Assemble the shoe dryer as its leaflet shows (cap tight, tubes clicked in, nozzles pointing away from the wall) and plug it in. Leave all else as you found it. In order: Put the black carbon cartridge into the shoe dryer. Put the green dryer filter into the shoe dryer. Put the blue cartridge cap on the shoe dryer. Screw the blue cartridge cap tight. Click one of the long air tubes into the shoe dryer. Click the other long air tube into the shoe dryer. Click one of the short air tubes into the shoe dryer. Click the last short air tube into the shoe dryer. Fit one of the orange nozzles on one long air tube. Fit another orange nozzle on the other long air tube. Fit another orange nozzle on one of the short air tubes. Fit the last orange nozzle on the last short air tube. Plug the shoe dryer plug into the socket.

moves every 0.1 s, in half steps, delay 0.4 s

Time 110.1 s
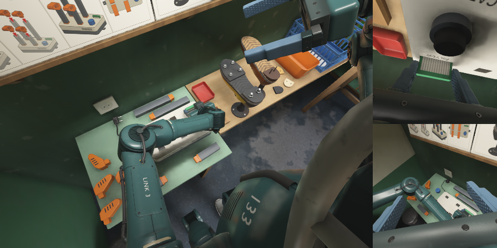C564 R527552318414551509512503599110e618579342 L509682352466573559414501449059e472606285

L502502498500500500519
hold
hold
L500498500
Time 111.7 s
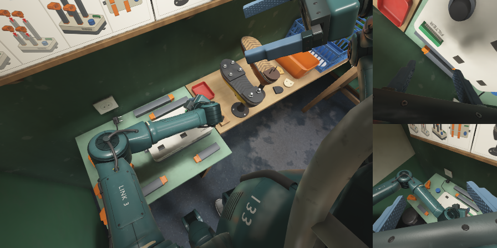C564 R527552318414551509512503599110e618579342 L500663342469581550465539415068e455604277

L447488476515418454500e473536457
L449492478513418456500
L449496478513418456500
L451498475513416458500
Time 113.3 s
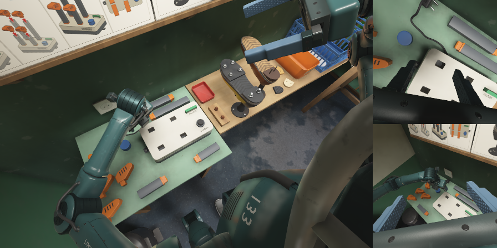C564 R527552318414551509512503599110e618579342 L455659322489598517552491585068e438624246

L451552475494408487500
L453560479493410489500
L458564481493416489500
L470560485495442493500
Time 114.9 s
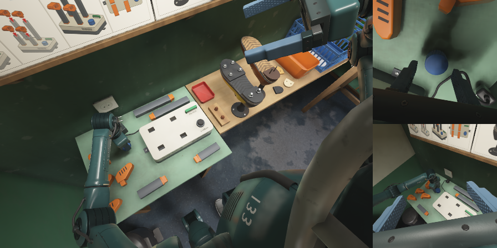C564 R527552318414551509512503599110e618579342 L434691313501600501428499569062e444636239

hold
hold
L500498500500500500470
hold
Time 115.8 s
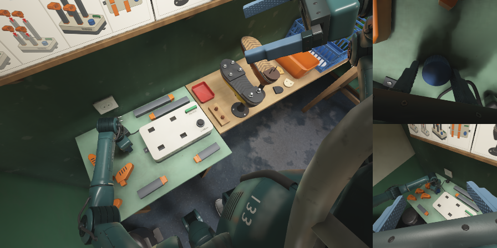C564 R527552318414551509512503599110e618579342 L434699313500600501428499569048e446638240

hold
L500476500
L502450500
L508430501500502500500
L527426505500504500500
L560436515500510500500
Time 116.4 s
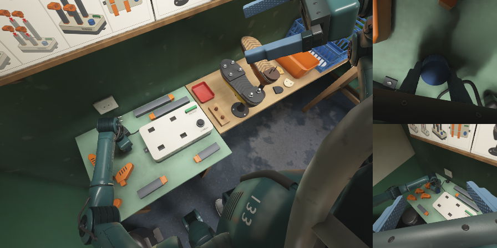C564 R527552318414551509512503599110e618579342 L434698313500600501428500569045e446637240

L592454526500516500500e509494529
L608468530500520500500e519496540
L614472531500520500500e526498547
L616474531500520500500e524490552
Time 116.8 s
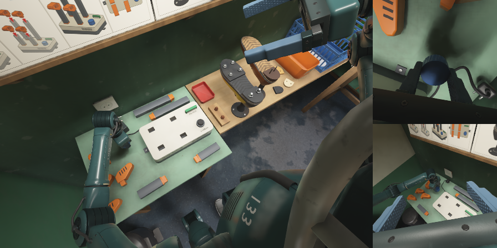C564 R527552318414551509512503599110e618579342 L439683314500600502430499571045e444635241

L614474531500520498500e531488557
L614474531500520498500e543492559
L614474531500520500500e541482562
L614474531500520500500e544476563
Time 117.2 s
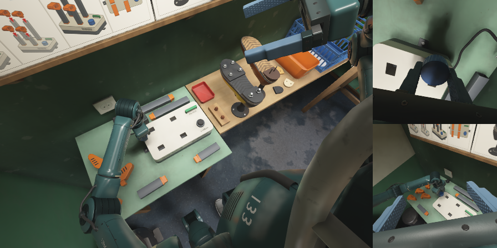C564 R527552318414551509512503599110e618579342 L463676320500600502441499581045e448634250

L612474531500520500500
L614474531500522500500
L610478530500520500500
L591500524500516498500
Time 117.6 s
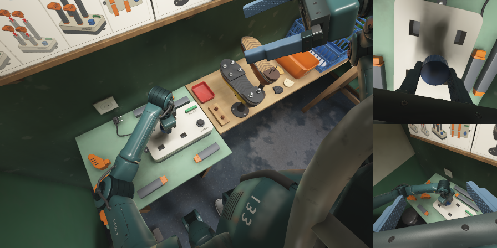C564 R527552318414551509512503599110e618579342 L488671327501600501454499589045e458630264

L567522518502512498500
L535536510
L510538503500502500500
L500526500
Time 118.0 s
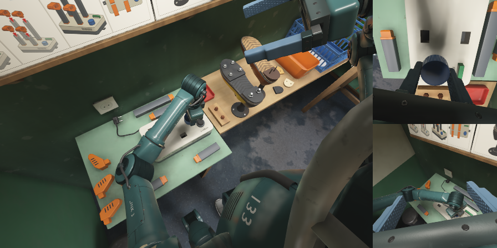C564 R527552318414551509512503599110e618579342 L513666334501600500468500595045e472626275

hold
hold
hold
L500502500
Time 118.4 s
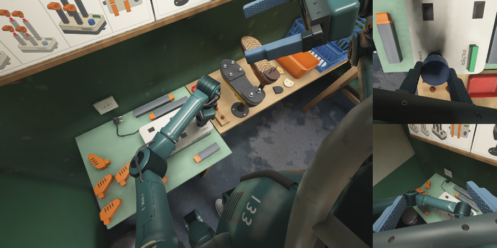C564 R527552318414551509512503599110e618579342 L519673336502600500472500596045e476628276

L502506502
L504510502
L504510502
L502510500502500500500
L500510500
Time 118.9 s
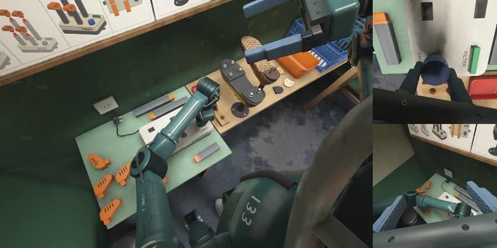C564 R527552318414551509512503599110e618579342 L519674336502600500472500596045e476628275

L500510500
L500510500
L500510500
L500510502
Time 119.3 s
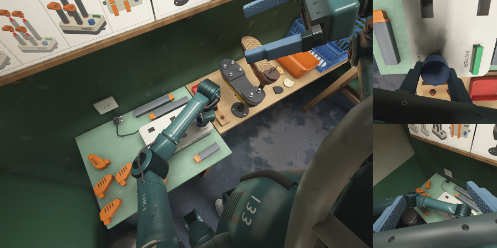C564 R527552318414551509512503599110e618579342 L520677336502600501472500596045e477629275

L500510502
L500510500
L500510500
L500510500
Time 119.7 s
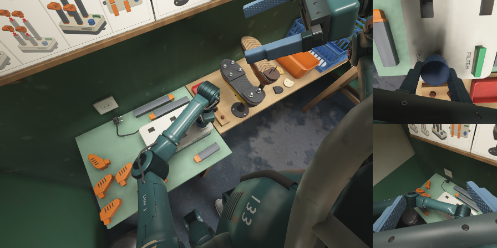C564 R527552318414551509512503599110e618579342 L520679336502600501472500596045e477629275

L500508500
L500500500
hold
hold
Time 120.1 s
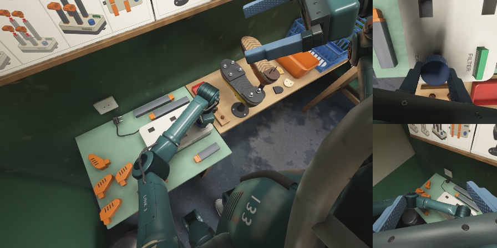C564 R527552318414551509512503599110e618579342 L520681336502600501472500596045e478630274

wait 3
L500500500500502500500
L500502500500532500500
L500502500500568502500
L500504502500588502500
L500504502500592502500
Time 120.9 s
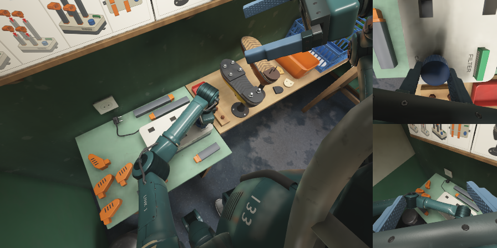C564 R527552318414551509512503599110e618579342 L520681336502600501472500596045e478630274

L500502502500592502500
L498502504500594502500
L498502504500594504500
L499502506500592504500
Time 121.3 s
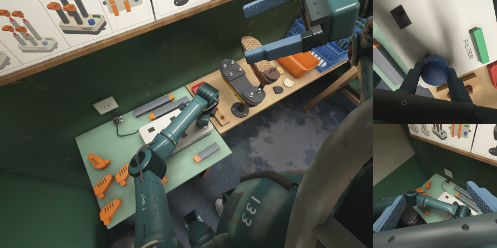C564 R527552318414551509512503599110e618579342 L520681336502600501531499595045e475626276

L501502506500592504500
L501502508500594504500
L501502508500594504500
L501500508502594504500
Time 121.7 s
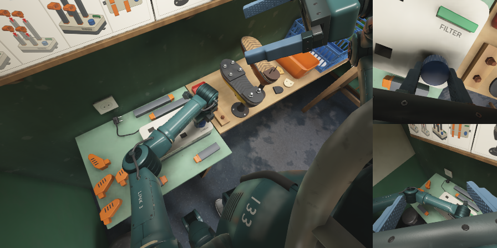C564 R527552318414551509512503599110e618579342 L520681335503600500581497559045e473623277

L501500508503592506500
L503500510503592506500
L503500510503594506500
L505502509505594506500
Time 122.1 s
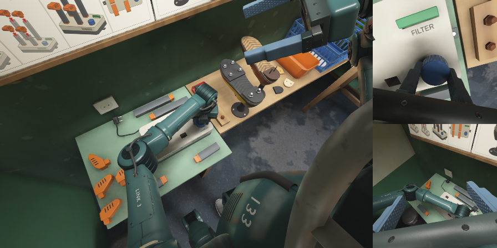C564 R526552318414551509512503599110e618579342 L520681335504600500600496493045e471619279

L505500509505594506500
L505500507504594504500
L505502507504594504500
L507502507504586504500
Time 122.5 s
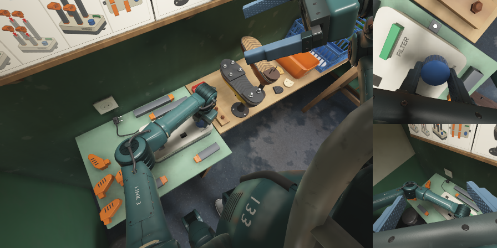C564 R526552318414551509512503599110e618579342 L519681335503600499565497424045e470615281

L507502507504554502500
L507500505
hold
hold
